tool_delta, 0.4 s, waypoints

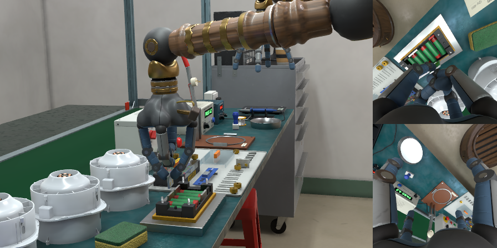R 295 151 1984, 0 100 0, -32 0 -95, 195, tips 0 -110 179, 109 0 179, 0 109 179, -109 0 179. L -46 318 1115, 3 100 -1, -17 -1 -98, 0, tips 0 -14 154, 10 0 179, 0 25 113, -11 0 180. Base. Camera 426, -1 18 98, 100 3 0

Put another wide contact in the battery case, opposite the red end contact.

R500500500t500500500m500500500r500500500 L490529529500499515500t500498499i495500497m500501500r505500497 B500500500
